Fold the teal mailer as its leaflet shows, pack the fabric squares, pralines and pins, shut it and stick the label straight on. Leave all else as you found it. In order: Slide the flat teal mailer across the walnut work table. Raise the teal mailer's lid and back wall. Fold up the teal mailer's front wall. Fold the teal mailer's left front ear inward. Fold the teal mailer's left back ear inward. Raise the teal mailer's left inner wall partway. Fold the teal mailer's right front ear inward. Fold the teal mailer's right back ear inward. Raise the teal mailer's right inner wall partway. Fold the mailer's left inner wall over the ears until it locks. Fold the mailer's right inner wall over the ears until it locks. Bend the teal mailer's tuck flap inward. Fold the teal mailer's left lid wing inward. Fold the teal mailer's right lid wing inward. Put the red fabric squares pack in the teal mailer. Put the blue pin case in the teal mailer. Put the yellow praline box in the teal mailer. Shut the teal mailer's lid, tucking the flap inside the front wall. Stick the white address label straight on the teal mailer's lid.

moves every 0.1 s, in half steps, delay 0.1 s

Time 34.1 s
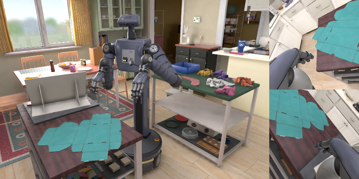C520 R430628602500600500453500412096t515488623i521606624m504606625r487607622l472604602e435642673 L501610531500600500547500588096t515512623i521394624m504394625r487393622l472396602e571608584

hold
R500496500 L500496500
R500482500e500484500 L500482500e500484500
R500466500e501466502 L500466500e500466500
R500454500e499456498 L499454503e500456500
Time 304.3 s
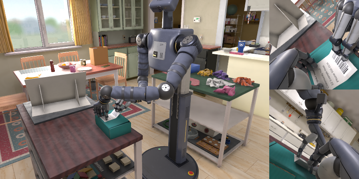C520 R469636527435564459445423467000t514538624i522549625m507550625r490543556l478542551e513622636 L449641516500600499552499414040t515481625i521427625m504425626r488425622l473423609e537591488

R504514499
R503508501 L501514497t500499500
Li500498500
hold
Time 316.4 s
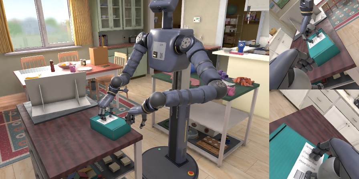C520 R455641515500600500432500426032t515524624i524571627m506571627r490541566l479539560e477610612 L499627467487598511573517434040t515481624i521426626m504426625r488425622l473423609e595583467

R514506514i499499499m500499499
R503512505
R500516500
R500518500m500499500
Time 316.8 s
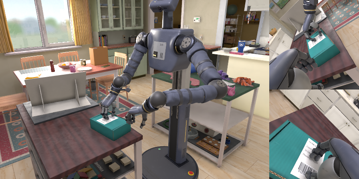C520 R457641518499600499433499426031t515524624i524569625m506570625r490541566l479539560e479611615 L499626467487598511573517434040t515481624i521426626m504426625r488425622l473423609e596582467

hold
hold
Rm501501501
R497500509t500499500i501502501
R489470519
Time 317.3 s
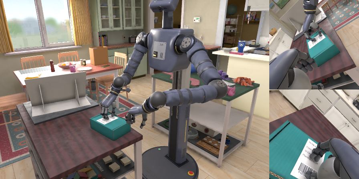C520 R457641518499600498433498426030t515524624i523568625m506569625r490541566l479539560e479611616 L500626467487598511573517434040t515481624i521426626m504426625r488425622l473423609e596582467

R472448531m500501500
R457448548e465482533
R451460559i499499500m499500500e463482549
R449466563
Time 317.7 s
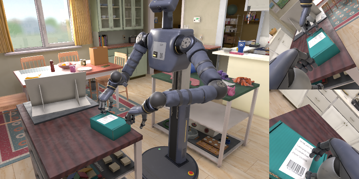C520 R452633525500600500432500426032t515523624i524571626m507570625r490541566l479539560e474609620 L499626467487598512573517434040t515481624i521426626m504426625r488425622l473423609e596582467

R447470562
R447470562
R460476548
R481490522
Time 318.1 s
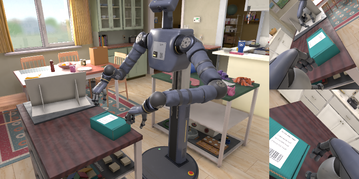C520 R440626539500600500433500426032t515523624i523570626m506570626r490541566l479539560e468606632 L499626467487598511573517434040t515481624i521426626m504426625r488425622l473423609e596582467

hold
hold
hold
hold
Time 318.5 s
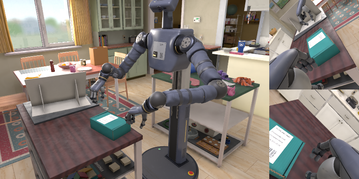C520 R438625541500600500433500426032t515523624i523570626m506570626r490541566l479539560e467605634 L499626467487598511573517434040t515481624i521426626m504426625r488425622l473423609e596582467

R501498502
R502498503
hold
hold
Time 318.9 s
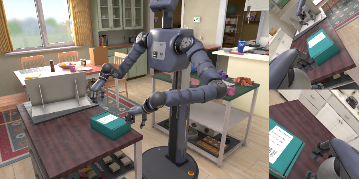C520 R438625542500600500433500426032t515523624i523570626m506570626r490541566l479539560e467605634 L499626467487598511573517434040t515481624i521426626m504426625r488425622l473423609e596582467

hold
Rt500492500i500508500m500508500 Lt500507500i500492500m500492500r500493500l500495500
Rt500484500i500516500m500516500 Lt500516500i500484500m500483500r500486500l500489500
Rt500477500i500524500m500523500 Lt500523500i500477500m500480501r500483500l499479496
Rt500477500i500521500m500522500 Lt500519500m500482500r500483499
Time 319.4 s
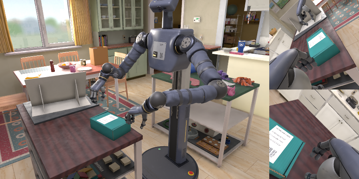C520 R438625542500600500433500426045t515517625i523577626m506577626r490541566l479539560e467605634 L499626467487598511573517434053t515487625i521419626m504419626r488418622l473418609e596582467

Ri500515499m500515499 Li500490499r500488499l500489496
Lr500493500l500497499
Ll500499500
hold
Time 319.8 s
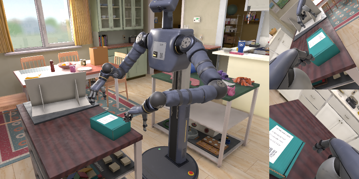C520 R438625542500600500433500426090t515494625i523599625m506599625r490541566l479539560e467605634 L499626467487598511573517434089t514506625i521401625m504402626r488401621l472400605e596582467

hold
hold
hold
hold
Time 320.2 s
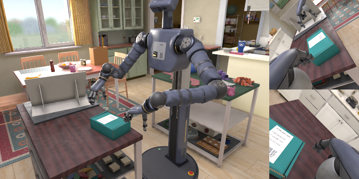C520 R438625542500600500433500426091t515494625i523600625m506600625r490541566l479539560e467605634 L499626467487598511573517434090t514506625i521401625m504401626r488400622l472402606e596582467

hold
hold
hold
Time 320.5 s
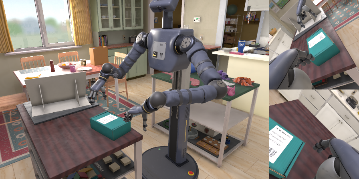C520 R438625542500600500433500426091t515494625i523600625m506600625r490541566l479539560e467605634 L499626467487598511573517434090t514506625i521401625m504401626r488400622l472402606e596582467

hold
hold
hold
hold
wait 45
done
